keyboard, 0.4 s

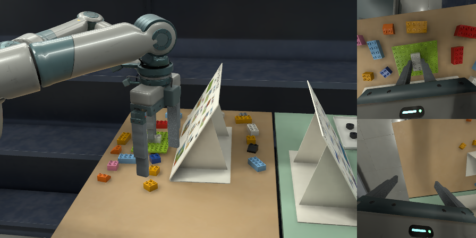R -52 472 882, 0 100 0, 44 0 90, 128. L -114 742 1551, 0 100 0, 12 0 99, 31. Base. Camera 1604, -1 40 91, 100 2 0

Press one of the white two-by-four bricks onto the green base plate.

L> d14 r30 w50 q11 x1
